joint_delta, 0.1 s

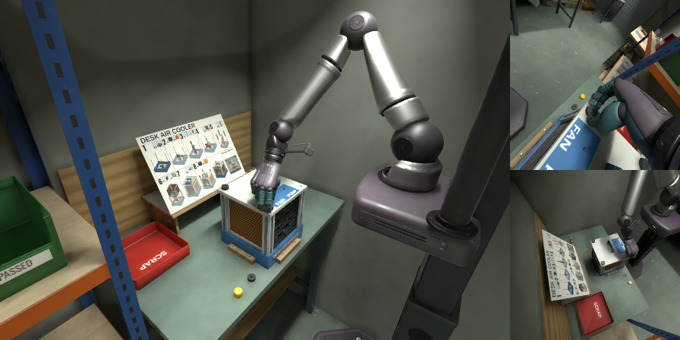R joints 22 44 40 116 21 31 -112, 383 181 252, 1 1 -100, -23 97 0, 19, tips 14 28 124, 24 63 125, 6 62 125, -10 40 59, -21 40 54. Torso joints 921. Base. Camera -19 760 735, 55 -70 -46, -78 -62 1

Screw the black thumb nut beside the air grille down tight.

R609512626639688157608485t503518495i499493498m500493497r500501499l500501499 B500500500
